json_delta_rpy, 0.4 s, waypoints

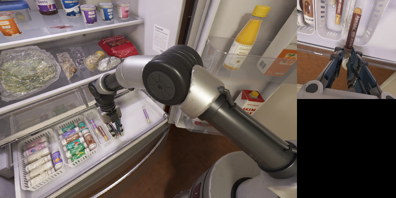R 526 -251 114, -14 15 -98, -71 -71 0, 19. Camera 348 80 706, 6 -70 -71, -99 -13 4

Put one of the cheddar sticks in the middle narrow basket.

{"arm": {"position": {"x": 27.3, "y": -58.2, "z": -31.4}, "rotation": {"roll": -0.3, "pitch": 0.2, "yaw": 0.1}, "grip": 0.11}}
